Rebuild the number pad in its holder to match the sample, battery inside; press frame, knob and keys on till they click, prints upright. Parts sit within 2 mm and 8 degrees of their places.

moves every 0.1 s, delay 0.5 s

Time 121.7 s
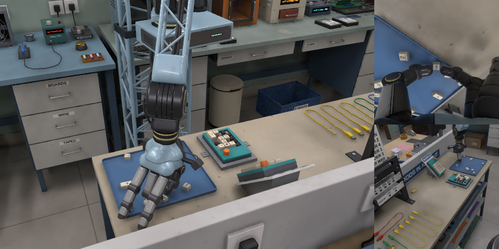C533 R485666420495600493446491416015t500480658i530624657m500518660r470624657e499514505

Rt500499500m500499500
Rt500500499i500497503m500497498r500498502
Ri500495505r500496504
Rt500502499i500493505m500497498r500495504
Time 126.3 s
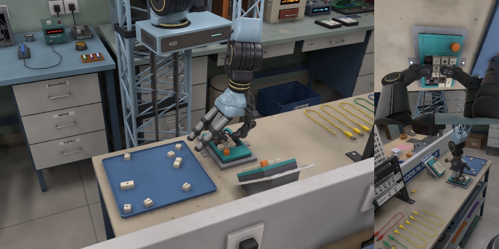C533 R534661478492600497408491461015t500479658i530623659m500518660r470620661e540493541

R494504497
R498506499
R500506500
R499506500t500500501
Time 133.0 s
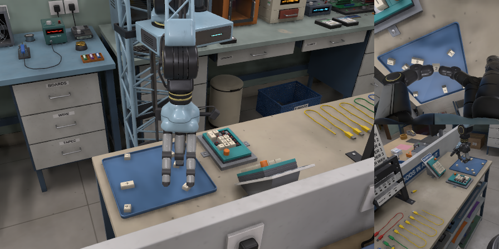C533 R497653446500600491491491401010t500481658i530617664m500515660r470616664e494492523

R529504540501531501500
R530506540500531501500
R524508532500525500500
R516509521501517500500
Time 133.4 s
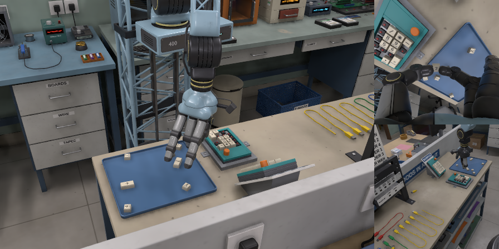C533 R509653463495600492448491415010t500481658i530615665m500515660r470616664e512487533

R507507510501508500500
hold
hold
hold
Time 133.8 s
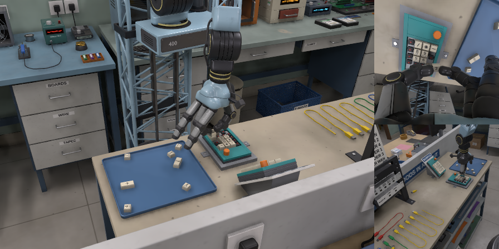C533 R523654481492600495413491451010t500481658i530615665m500515660r470616664e531486545

hold
hold
hold
R500502500500501500500
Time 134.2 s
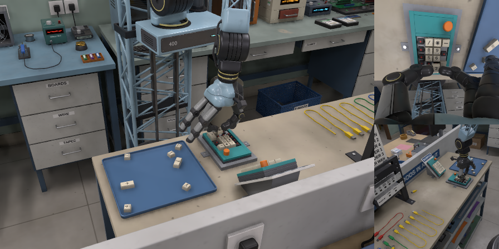C533 R526657485492600496409491461010t500481658i530615665m500515660r470616664e534487545

R500504500
R499507500500501500500
R499508499500501500500t500501500i500501499
R499507500i500500499m500499500
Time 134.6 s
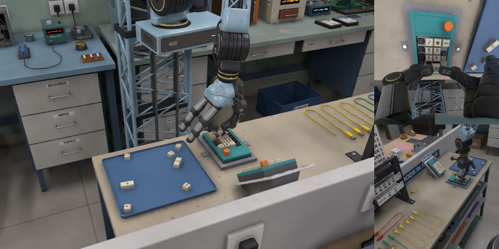C533 R526657485492600496409491460010t500481658i530615665m500515660r470616664e534487545

R500505500t500499500i500500501m500501500
R500503500
R500502500t500498500m500502500
Ri500504497m500503500r500504497
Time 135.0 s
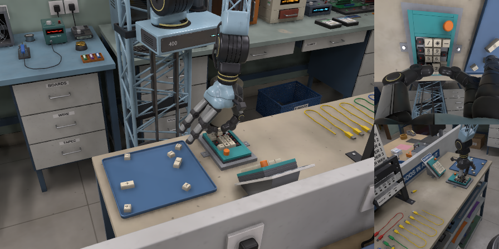C533 R526659485492600497408491462010t500481658i530615665m500515660r470616664e534488544

Ri500507495m500503500r500506495
Ri500508494r500507494
Ri500506495r500505496
Rr500504497
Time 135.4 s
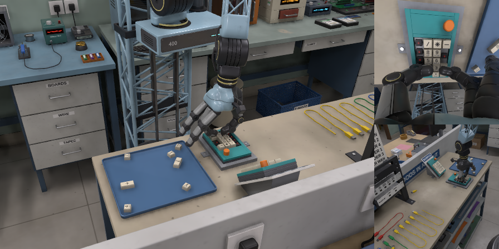C533 R526661485492600497408491462012t500480658i530615665m500515660r470616664e535490542

R500497500
R499495500i500502498
R496495498
R492498497
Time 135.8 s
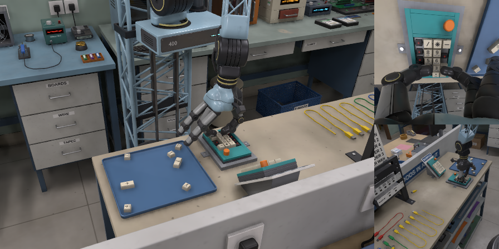C533 R526661485492600497408491462015t500479658i530623659m500518660r470621659e535490542

R489500495i500503497
R489501496
R493504497
R498506499
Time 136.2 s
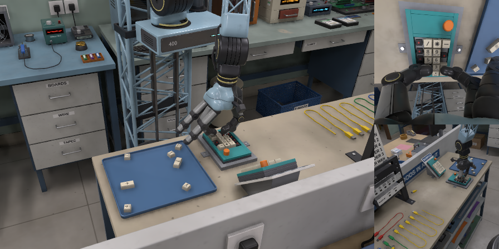C533 R525659485492600497408491462016t500479658i530623659m500518660r470625657e534489543

R500507500
R499506500
R499506500
hold
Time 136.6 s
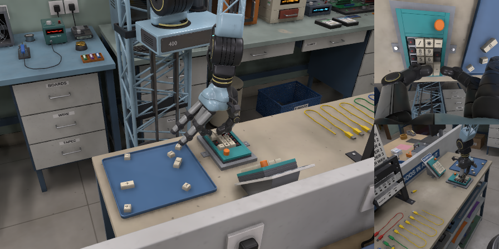C533 R522659483492600497408491462016t500479658i530622659m500518660r470625657e532489542

Rt500499503
Rt500498504
R499504499
R499501499t500498505
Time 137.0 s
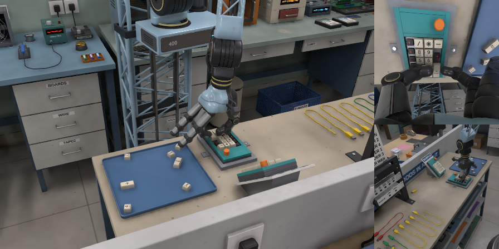C533 R522661483492600497408492462015t500480656i530622659m500518660r470625657e532490540

R497498498
R491492490500501501500
R483486479500503501500t500499503
R472484465500505500500t500500499
R463487454500506500500t500501498
R457492447500507500500
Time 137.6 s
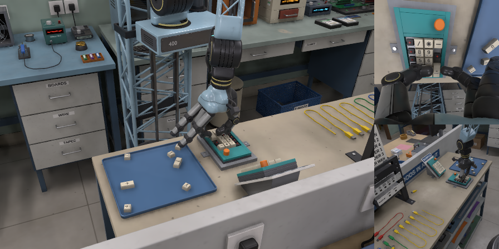C533 R522661483493600497408492462015t500480657i530622659m500518660r470625657e531489540

R456494446500507500500e477514470
R456496447499507500500t500500499
R456498447499507500500
R456501447499507500500
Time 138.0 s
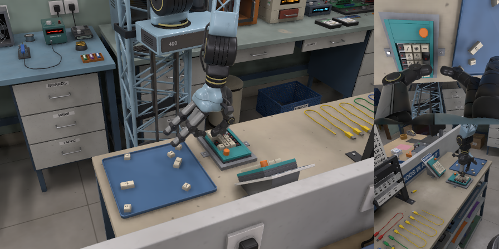C533 R513655473492600497406491466016t500479660i530622659m500518660r470625657e526490537

R456502447499507500500
R456503447499507500500
R457505447499506500500
R458509449499506500500
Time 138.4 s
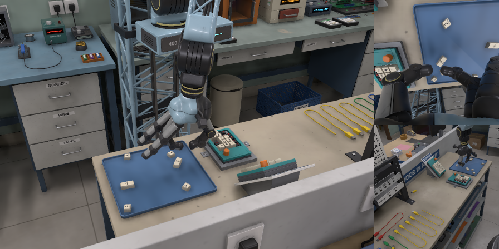C533 R497653453492600498404491474015t500479658i530622659m500518660r470625657e520495527

R461513454499506500500
R472515467499505500500
R485514480
R495508492
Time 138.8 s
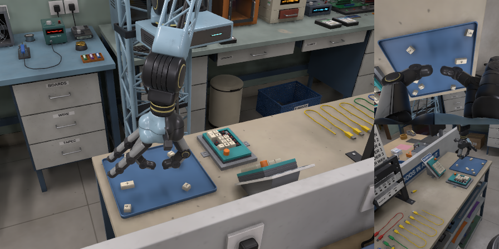C533 R479654432492600499402492484015t500479658i530622659m500518660r470625657e511506514

R499503498
hold
hold
hold
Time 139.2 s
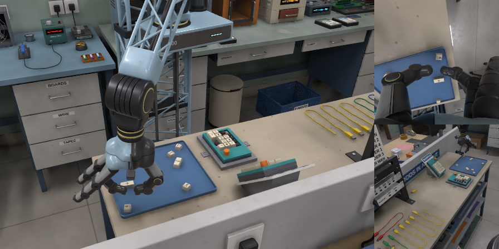C533 R463658414492600501401492492015t500479658i530622659m500518660r470625657e502521502

hold
hold
R500503500
R500506500
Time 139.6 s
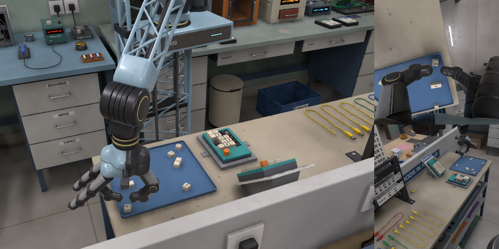C533 R462661412492600500401492493015t500479658i530622659m500518660r470625657e500524500

R501510500500501500500
R501512500
R500512500
R500509500
R500504500
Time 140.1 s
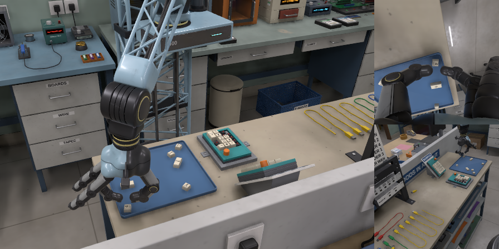C533 R462661412491600499401491493015t500479658i530622659m500518660r470625657e501524500

R500502500t500502500i500502498m500498500
Rt500505500m500495500
Rm500495500
R500500500t500504500i500503497m500495500
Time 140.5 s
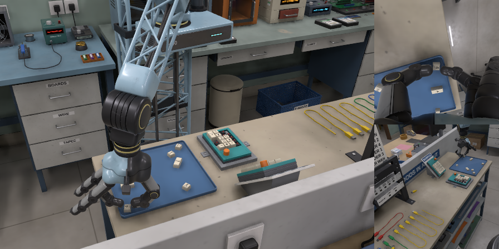C533 R462666411491600499401491494015t500479658i530622659m500518660r470625657e501527499

Rt500499499m500499499
Rt500500499i500502498m500497498r500497502
Ri500500499r500496504
Rt500502499i500499500r500495505
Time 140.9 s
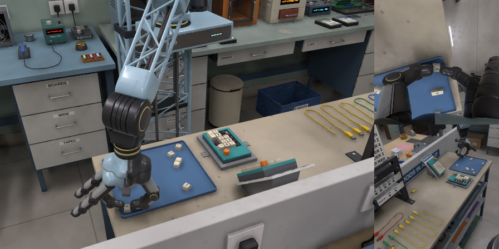C533 R462667411492600499401491494011t500482658i530621660m500516660r470625657e501527498

R500497501r500494505
R501493502r500497502
R507485507500495500500
R515479515500489500500
R529477528500479501500
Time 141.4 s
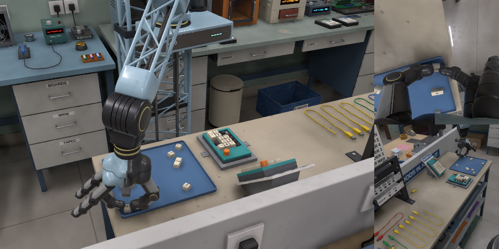C533 R462667411491600499401491494010t500482658i530620662m500515660r470622659e500527498

R540479540500471501500
R547484546500466500500
R548488548501465500500
R548492548501465500500
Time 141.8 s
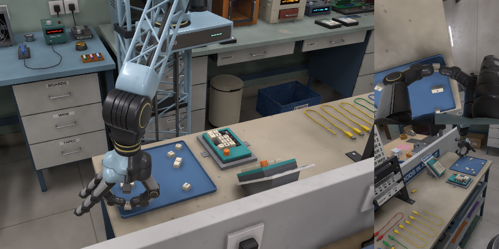C533 R463664412492600499401492491010t500482658i530614666m500515660r470614666e501525500

R549494548501465500500
R547495548501465500500
R547496548501465500500
R548498547501465500500
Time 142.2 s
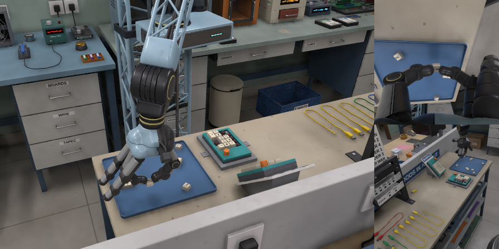C533 R478656427492600495411491456010t500482658i530614666m500515660r470613667e505507512

R548499547501465500500
R548501547501465500500
R547503548501465500500
R546505546501466500500
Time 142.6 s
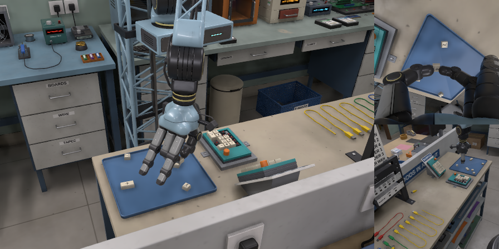C533 R498653446495600492444490418010t500482658i530614666m500515660r470613667e507494524

R542506542501468499500
R532508531501477499500
R519509519501486500500
R509506508501494500500
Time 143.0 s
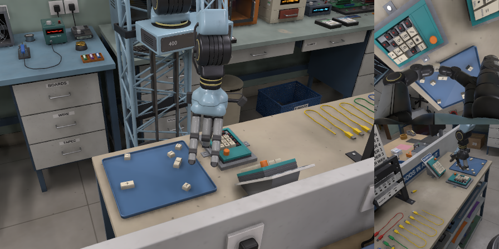C533 R518653465499600490491490401010t500482658i530614666m500515660r470613667e509486534

hold
R499500500
hold
hold
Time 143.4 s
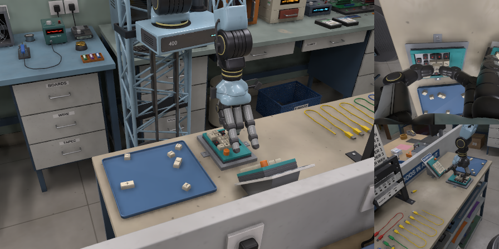C533 R535655482503600491534491407010t500482658i530614666m500515660r470613667e512483538

hold
hold
R500502500
R500504500500501500500
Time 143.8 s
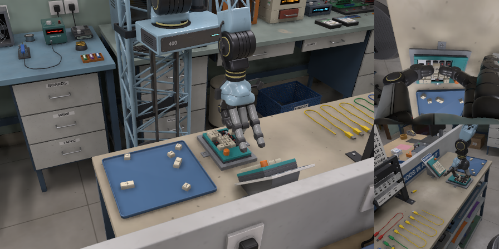C533 R537657484503600492539491409010t500482658i530614666m500515660r470613667e513484538

R500507500
R500509500t500501499i500504497m500498499r500505496
R500508500t500501500i500502499m500499500r500502499
R500506500t500499500i500501500m500501500r500501500
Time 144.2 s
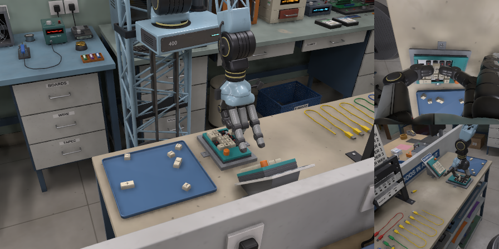C533 R537657484503600492539491408010t500482658i530614666m500515660r470613667e513484537

R500504500i500499501
Rt500498500i500499500m500503500r500501500
Rt500498500i500504496m500503500r500506496
Ri500508494r500507494
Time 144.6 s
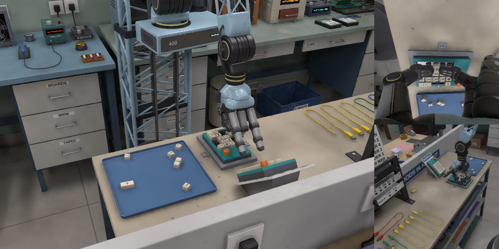C533 R537660484503600492538492408010t500482658i530615665m500515660r470613666e514486536

Ri500509493r500509493
Ri500506495r500505496
hold
R500496500i500501499r500505496
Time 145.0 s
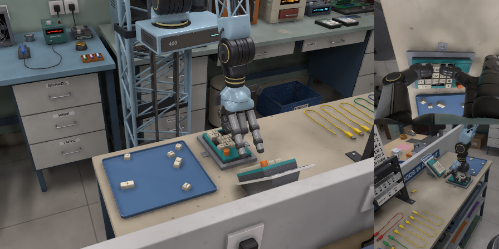C533 R537661484503600492538491408012t500481658i530614666m500516660r470614666e515487534

R500493499i500504497r500503497
R501494496
R503497491i500502498r500502498
R505500488r500504496
